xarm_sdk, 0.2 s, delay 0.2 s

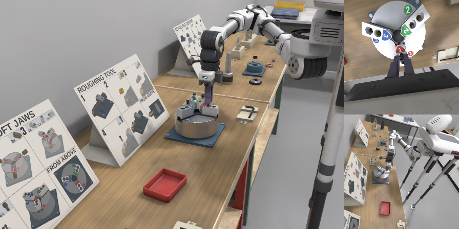R 556 112 149, 0 1 -100, 3 -100 -1, 13. Base. Camera 165 1300 688, 37 -82 -43, -91 -41 -1
arm.set_servo_cartesian([556.5, 112.0, 149.3, -179.7, -0.2, 1.5])
arm.set_gripper_position(104)
base.move(0.0, 0.0, 0.0)

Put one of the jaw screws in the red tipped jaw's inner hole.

arm.set_servo_cartesian([555.8, 111.6, 138.0, -179.7, -0.2, 1.5])
arm.set_gripper_position(0)
base.move(-0.2, 0.2, 0.0)
